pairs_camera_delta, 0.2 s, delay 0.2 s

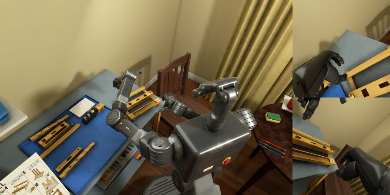R 121 34 1410, -18 33 93, -20 -93 29, 13, tips 15 28 124, 15 66 125, 6 44 75, -10 40 66, -21 39 60. L -172 -58 1437, -9 71 70, 66 56 -49, 34, tips 15 -22 124, 24 -71 125, 6 -71 125, -10 -41 66, -21 -39 59. Base. Camera 1137, 7 -69 -72

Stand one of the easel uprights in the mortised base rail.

R: position x=-1 y=+0 z=+0 rotation rx=+0.1 ry=+0.1 rz=+0.0 grip=+1 thumb thumb_x=+0 thumb_y=+0 thumb_z=+0 index index_x=-1 index_y=+0 index_z=+0 middle middle_x=+0 middle_y=+0 middle_z=+0 little little_x=+0 little_y=+0 little_z=+0 | L: position x=+0 y=+0 z=+0 rotation rx=+0.2 ry=+0.2 rz=+0.0 grip=+1 thumb thumb_x=+0 thumb_y=+1 thumb_z=+0 index index_x=+0 index_y=+0 index_z=+0 middle middle_x=+0 middle_y=+0 middle_z=+0 ring ring_x=+0 ring_y=+0 ring_z=-1 little little_x=+0 little_y=+0 little_z=+0 | base forward=-25 left=+76 turn_left=+0.1
